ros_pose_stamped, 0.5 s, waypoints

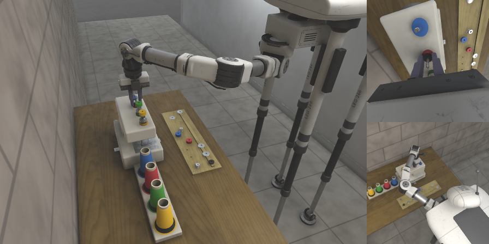R 814 -81 202, 1 -1 -100, -100 1 -1, 21. Base. Camera 949 869 775, -27 -77 -58, -94 33 0
pose: {position: {x: 0.8141, y: -0.0806, z: 0.2020}, orientation: {x: -0.704, y: 0.710, z: -0.006, w: 0.001}}
gripper: {position: 0.0215}
base: {forward: 0.0000, left: 0.0000, turn_left: 0.000}

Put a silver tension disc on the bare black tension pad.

pose: {position: {x: 0.8141, y: -0.0806, z: 0.2200}, orientation: {x: -0.704, y: 0.710, z: -0.006, w: 0.001}}
gripper: {position: 0.0365}
base: {forward: -0.0001, left: 0.0000, turn_left: 0.000}
